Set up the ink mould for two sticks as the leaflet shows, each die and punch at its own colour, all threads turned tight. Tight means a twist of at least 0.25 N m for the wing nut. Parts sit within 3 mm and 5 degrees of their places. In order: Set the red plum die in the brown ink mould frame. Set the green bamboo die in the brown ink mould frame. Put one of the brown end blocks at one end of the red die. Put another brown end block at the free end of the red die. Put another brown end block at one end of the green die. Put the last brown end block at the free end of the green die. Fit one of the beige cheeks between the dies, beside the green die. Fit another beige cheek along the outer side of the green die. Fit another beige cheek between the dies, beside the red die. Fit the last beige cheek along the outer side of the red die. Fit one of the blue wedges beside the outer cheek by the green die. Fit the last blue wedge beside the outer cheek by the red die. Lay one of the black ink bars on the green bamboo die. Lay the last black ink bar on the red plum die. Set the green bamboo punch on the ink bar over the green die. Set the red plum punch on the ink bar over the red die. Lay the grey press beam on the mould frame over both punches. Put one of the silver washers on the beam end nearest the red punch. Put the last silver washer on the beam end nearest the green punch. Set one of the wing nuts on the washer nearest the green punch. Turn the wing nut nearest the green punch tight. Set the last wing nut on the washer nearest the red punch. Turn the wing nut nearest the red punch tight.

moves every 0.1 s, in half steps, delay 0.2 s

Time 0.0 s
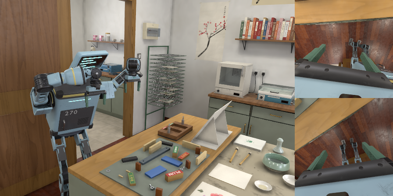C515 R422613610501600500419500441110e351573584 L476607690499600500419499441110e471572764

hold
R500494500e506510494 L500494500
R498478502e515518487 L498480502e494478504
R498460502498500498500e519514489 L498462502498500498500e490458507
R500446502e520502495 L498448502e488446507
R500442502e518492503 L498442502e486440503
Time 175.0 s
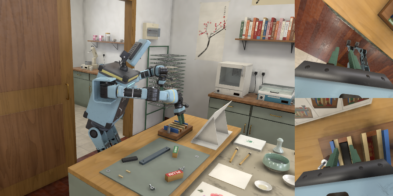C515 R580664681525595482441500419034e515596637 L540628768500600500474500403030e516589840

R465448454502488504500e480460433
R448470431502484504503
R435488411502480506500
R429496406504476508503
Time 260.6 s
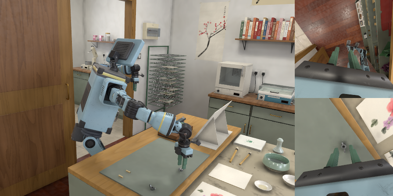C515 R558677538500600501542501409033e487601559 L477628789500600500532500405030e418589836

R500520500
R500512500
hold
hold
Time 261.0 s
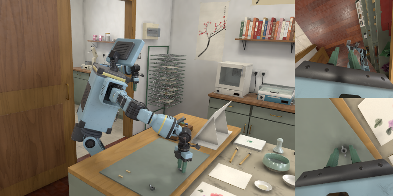C515 R558682538500600500542501409033e489602559 L477628789500600500532500405030e418589836

R500506500500500500479
hold
hold
hold
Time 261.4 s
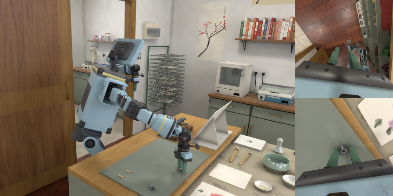C515 R558682538500600500541500409019e488602559 L477628789500600500532500405030e418589836

hold
R498504502500500502493
hold
R500494502
R500480502
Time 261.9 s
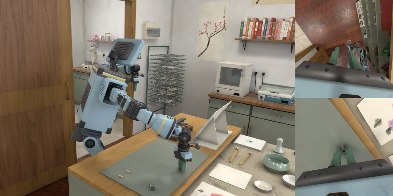C515 R558682538500600500541500409017e488602559 L477628789500600500532500405030e418589836

R500458500
R500442498
R500448498
R500466500
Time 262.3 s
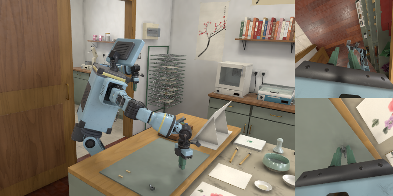C515 R558675538500600500541500409017e486600558 L477628789500600500532500405030e418589836

R500484500
R500494500
hold
hold
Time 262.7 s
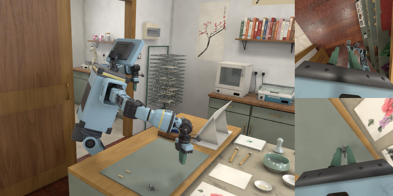C515 R557670538499600500541500409017e485599557 L477628789500600500532500405030e418589836

hold
hold
R502502502
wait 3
R503494514
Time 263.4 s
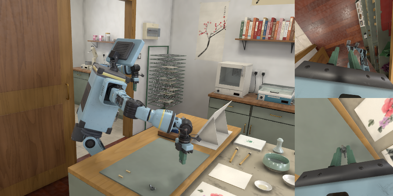C515 R558670538499600500541500409017e485599558 L477628789500600500532500405030e418589836

R506488534
R509482564
R513480589500498500500
R518478605
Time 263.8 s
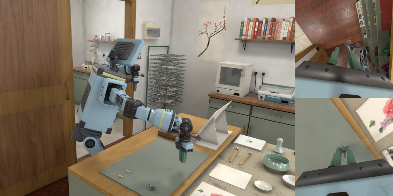C515 R559668543500600500541500409017e485599557 L477628789500600500532500405030e418589836

R518478615
R518480617
R518480615
R520480617
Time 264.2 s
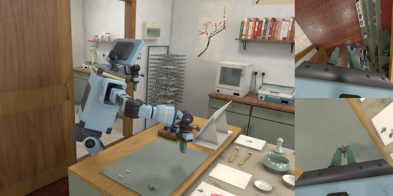C515 R563664567500600500542500409017e488599559 L477628789500600500532500405030e418589836

R518480617e545500526
R518478617
R520478617
R518482617
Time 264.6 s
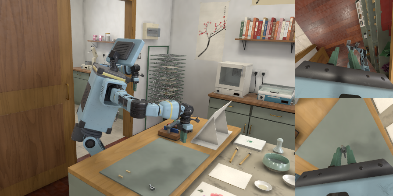C515 R567659593500600500542500409017e498600564 L477628789500600500532500405030e418589836

R518480617
R518482617e559496555
R518484617
R518488617
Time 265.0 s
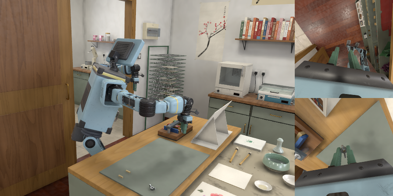C515 R571654618500600500542500409017e511600575 L477628789500600500532500405030e418589836

R518492617502498498500
R521494619
R521494619e551496587
R519496619500500500500e547492596
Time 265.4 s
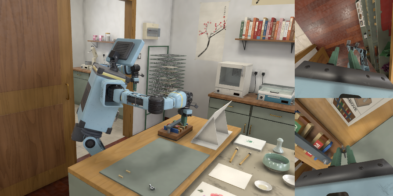C515 R575652644500600500543500410017e523601592 L477628789500600500532500405030e418589836

R519494619
R518494617
R518494617
R518496615
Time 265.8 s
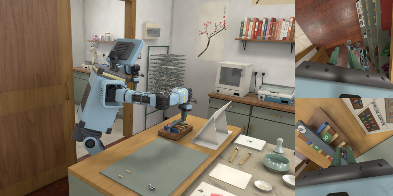C515 R580651671500600500543500410017e533600614 L477628789500600500532500405030e418589836

R518500607
R515510585
R509518558e498500564
R504520530
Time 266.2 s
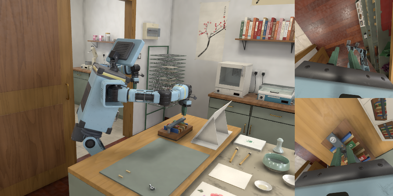C515 R584651695500600500543500410017e535600638 L477628789500600500532500405030e418589836

R503516510
hold
hold
hold
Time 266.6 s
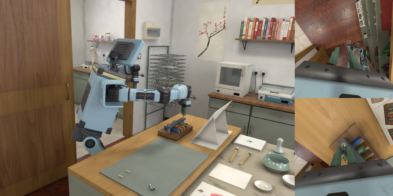C515 R585654701500600500543500410017e535601642 L477628789500600500532500405030e418589836

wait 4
R500500498
R498502498500498500500
R498506498
R500508498
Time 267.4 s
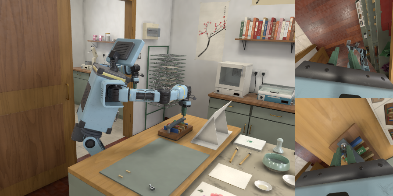C515 R585654700500600500543500410017e535601642 L477628789500600500532500405030e418589836

R500508500
R500508500
R500508500
R500508500
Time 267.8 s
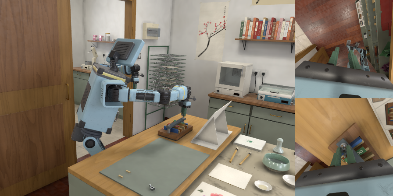C515 R585656700500600500544500410017e535602642 L477628789500600500532500405030e418589836

R500510500
R500510500
R500510500
R500506500
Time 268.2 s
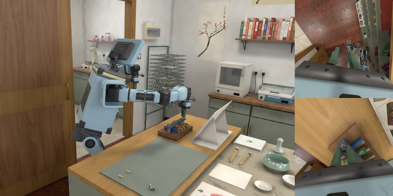C515 R585658700500600500544500410017e534603642 L477628789500600500532500405030e418589836

R500504500
hold
hold
R500502498500518500500
R500502498500550500500
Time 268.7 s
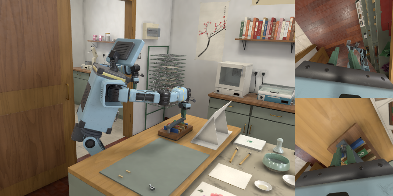C515 R585659700500600500544500410017e534603642 L477628789500600500532500405030e418589836

R500502498500574500500
R500502498500580500500
R500502498500580502500
R500502498500580502500
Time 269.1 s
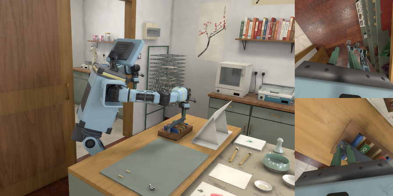C515 R585659700500600500505500400017e534604642 L477628789500600500532500405030e418589836

R500502498500582500500
R500502498500582500500
R500502498500580500500
R500502498500580500500
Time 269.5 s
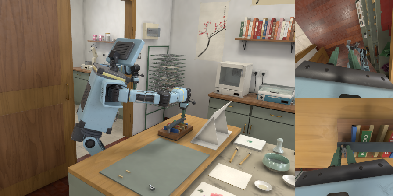C515 R585659700500600501447501415017e534606642 L477628789500600500532500405030e418589836

R500502498500580502500
R500502498500556500500
R500502498498524500500
hold
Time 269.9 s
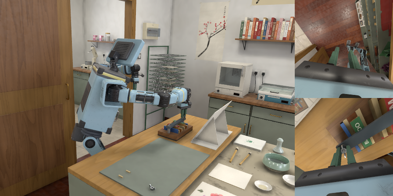C515 R585659701500600501409500458017e534607642 L477628789500600500532500405030e418589836

hold
R500496498500490500529
R500490500500478500500
R503484512500474500500
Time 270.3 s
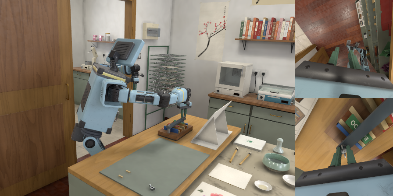C515 R585659700500600500407500462019e534607642 L477628789500600500532500405030e418589836

R505484526498474500500
R504490538498474500500
R504498542500474500500
R514500535500474500500
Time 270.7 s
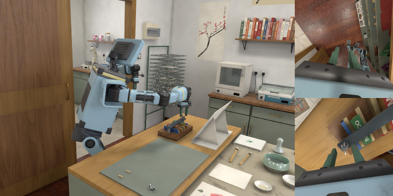C515 R585656704500600500416500445046e533605649 L477628789500600500532500405030e418589836

R525500523500474500500
R534500506502476500500
R536502490500476500500
R529502474500474498500
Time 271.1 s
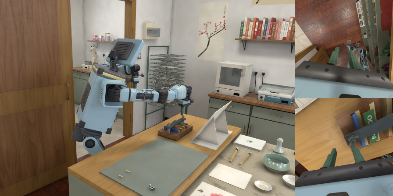C515 R590656710499600500430500429046e530602662 L477628789500600500532500405030e418589836

R520500465500474498500
R504500462500476500500
R486500471500476500500e524506421
R469500480500476500500e520506419
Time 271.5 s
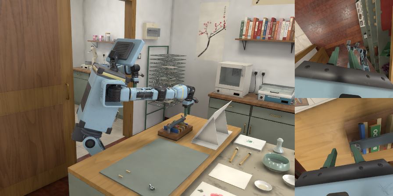C515 R594656705500600500443500418046e531602660 L477628790500600500532500405030e418589836

R453500491500474500500
R448500507500474500500
R451502523498476502500
R464502534498476502500
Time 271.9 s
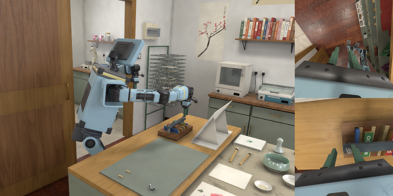C515 R587656702501600500460501409046e534604645 L478628789500600500532500405030e418589836

R480500539500474502500
R502500534502474502500
R520500529502474500500
R533500518500476500500
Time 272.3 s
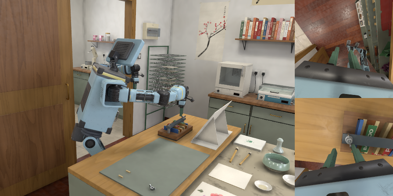C515 R581657709500600500478499402047e533604650 L477628789500600500532500405030e418589836

R540500504500476500500
R537500486502474498500
R527502473500474498500
R508502466500476500500
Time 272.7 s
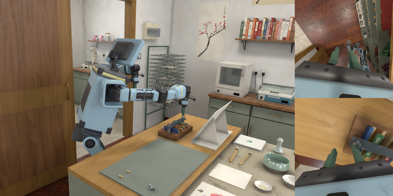C515 R588656711500600500499500400046e531603660 L477628790500600500532500405030e417589836

R490500462500476500500
R472500463500474500500
R456500472500474500500e514502423
R449500489498476500500
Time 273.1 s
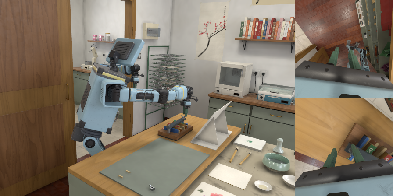C515 R588656705500600500516500401046e533604648 L477628790500600500532500405030e417589836

R448500503498476500500
R461500520500474502500
R480500529500476502500
R498500536502476502500
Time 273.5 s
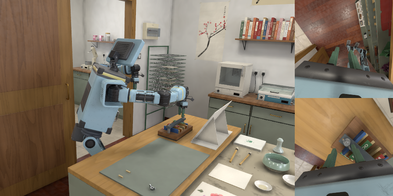C515 R578657703500600500535499406046e534604640 L477628789500600500532500405030e418589836

R514500537502474500500
R528500529500474500500
R537500516500474500500
R536500496502474500500
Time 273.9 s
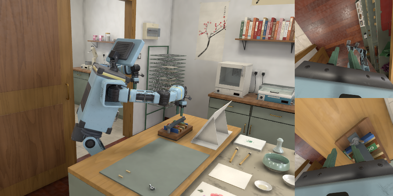C515 R578657710500600500552500414046e533604649 L477628789500600500532500405030e418589836

R527502478502476500500
R514500463500476498500
R499500454500474498500
R483500453500474498500
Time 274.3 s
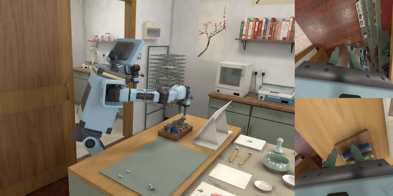C515 R584657708499600500567501426045e533604650 L477628790500600500532500405030e417589836

R470502458498476500500
R458502472498476500500e503498446
R457500490500476500500
R466498510500476502500
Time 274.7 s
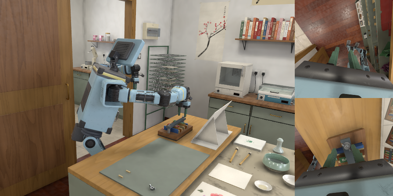C515 R580657699500600500580500440046e535604636 L478628789500600500532500405030e418589836

R475500525500474502500
R490500537500474502500
R504500542500474500500
R520500535500474500500
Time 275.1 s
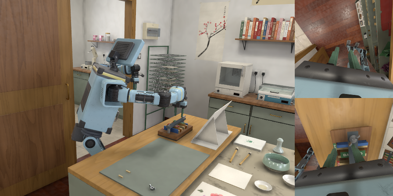C515 R574657702500600500590500457046e535604637 L478628789500600500532500405030e418589836

R529500524502474500500
R534500502502476500500
R533500482500476500500
R524500465500474498500
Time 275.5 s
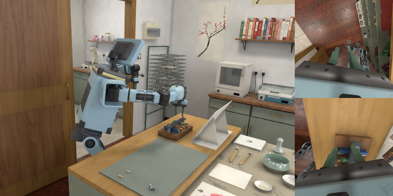C515 R578657708499600500597501475045e534604645 L477628790500600500532500405030e417589836

R513500451500474498500
R499500446500476500500
R491502448500476500500
R505502486500476500500
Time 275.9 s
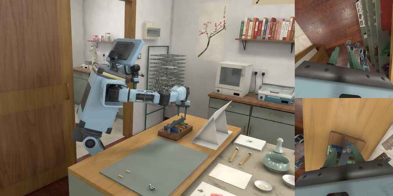C515 R582657701500600500600500495046e535604638 L477628790500600500532500405030e417589836

R523500527498478500500
R522500533498486500500
R509502514
R502500500
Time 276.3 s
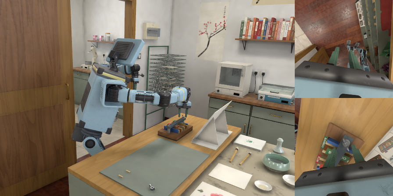C515 R584657700499600500599501512046e534604642 L477628789500600500532500405030e418589836

hold
R500500500500500500494
R500508502500502500500
R500516502500506498485
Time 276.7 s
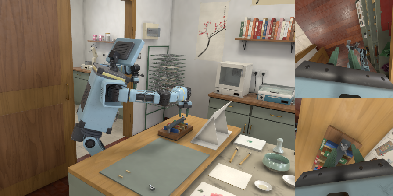C515 R585657700500600500599500512046e534604643 L477628789500600500532500405030e417589836

R500514500500506498500
R500506498500506500500
hold
hold
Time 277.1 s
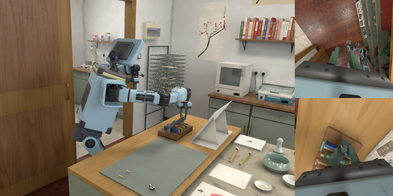C515 R585660700500600500600500508030e534605642 L477628789500600500532500405030e417589836

R500500502500500500479
hold
R500500500
hold
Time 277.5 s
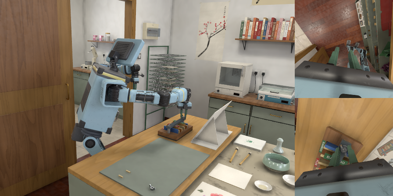C515 R585660700500600500600500507017e534605643 L477628789500600500532500405030e417589836

R500500500500504500500e500492496
R500500500500534500500
R500500500500570500500
R500500500500588500500
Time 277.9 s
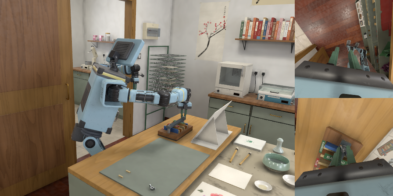C515 R585660700500600500600500503017e534604642 L477628789500600500532500405030e418589836

R500500500500592500500
R500500500500594500500e500498498
R500500500500592500500
R500500500500580500500
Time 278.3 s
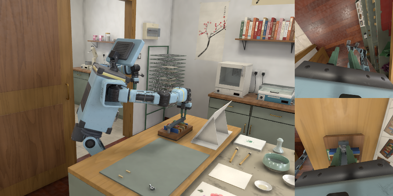C515 R585660700500600500576500435017e534605642 L477628789500600500532500405030e418589836

R500500500500562500500
R500500500500544500500
R500500500500484500500
hold
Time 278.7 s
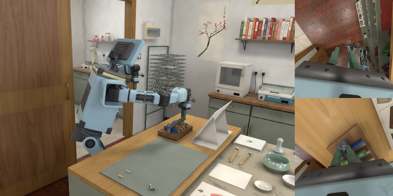C515 R585660700500600500543500409017e534606642 L477628789500600500532500405030e418589836

hold
hold
hold
R500500500500500500514
hold
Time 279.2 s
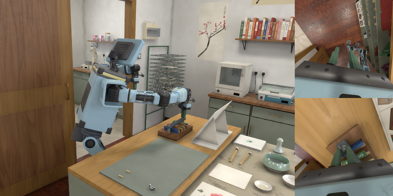C515 R585660700500600500552500414016e534606642 L477628789500600500532500405030e418589836

hold
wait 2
R500498500
R500490498
R498478492
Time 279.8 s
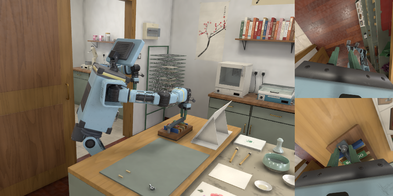C515 R585660700500600500552500414030e534606642 L477628789500600500532500405030e418589836

R493470476500504500500
R483472449500510500500
R474480421500516500500e499492402
R466490398500520500500e492496382
